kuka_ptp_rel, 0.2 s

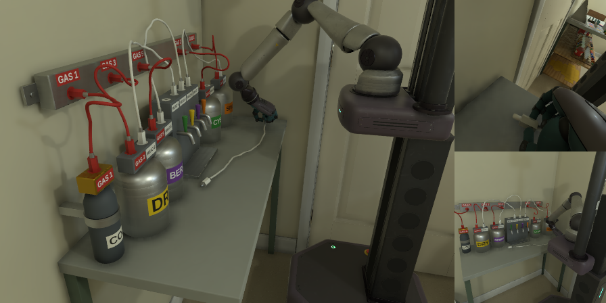R joints 46 70 34 84 116 -81 15, 420 -286 19, 4 -31 -95, -99 -13 0, 4, tips 18 33 106, 18 59 108, 6 45 63, -10 41 57, -22 41 51. Torso joints 698. Base. Camera 250 1084 508, 22 -88 -41, -97 -24 0

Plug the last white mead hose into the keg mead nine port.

PTP_REL {A1 0.29, A2 -1.17, A3 0.34, A4 0.60, A5 0.47, A6 -0.47, A7 -0.34}
GRIP(0.0)
SET_ring({ring_x 0.4, ring_y 1.7, ring_z -0.8})
SET_little({little_x -0.5, little_y 1.4, little_z -1.1})
